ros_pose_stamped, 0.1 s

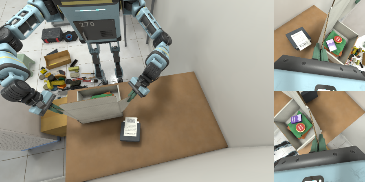R 670 -199 222, 22 44 -87, 90 -44 1, 2. L 647 161 215, 39 -62 -68, -85 -52 -1, 2. Base. Camera 918 138 901, -42 10 -90, 15 99 4
right_pose: {position: {x: 0.6700, y: -0.1988, z: 0.2218}, orientation: {x: -0.821, y: -0.512, z: -0.216, w: 0.132}}
right_gripper: {position: 0.0023}
left_pose: {position: {x: 0.6467, y: 0.1612, z: 0.2151}, orientation: {x: 0.799, y: -0.448, z: 0.351, w: 0.194}}
left_gripper: {position: 0.0021}
base: {forward: 0.0000, left: 0.0000, turn_left: 0.000}

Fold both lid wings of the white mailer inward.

right_pose: {position: {x: 0.6581, y: -0.1873, z: 0.2208}, orientation: {x: -0.881, y: -0.397, z: -0.236, w: 0.099}}
right_gripper: {position: 0.0005}
left_pose: {position: {x: 0.6326, y: 0.1452, z: 0.2151}, orientation: {x: 0.850, y: -0.340, z: 0.374, w: 0.147}}
left_gripper: {position: 0.0000}
base: {forward: 0.0001, left: 0.0000, turn_left: 0.000}
